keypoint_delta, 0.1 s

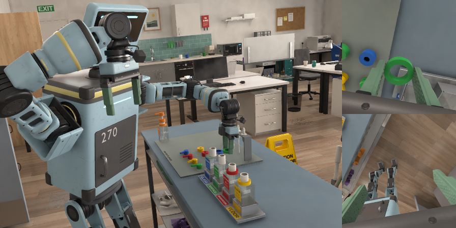R -143 181 826, 0 100 0, -49 0 -87, 110. L 223 556 1373, -7 100 -2, 27 0 -96, 45. Base. Camera 1515, -2 25 97, 100 9 0

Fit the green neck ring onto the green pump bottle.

R500500500 L493473455488500506493500488 B500500500
